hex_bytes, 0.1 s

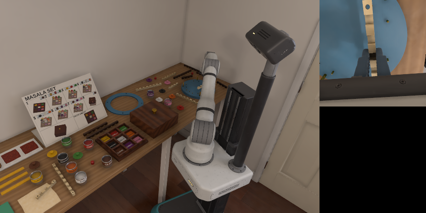R 391 916 1606, -1 100 1, 68 1 -74, 11. Base. Camera 1859, 3 58 81, 100 -5 0

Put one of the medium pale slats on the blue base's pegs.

80781187680D81C81CFFF800800800
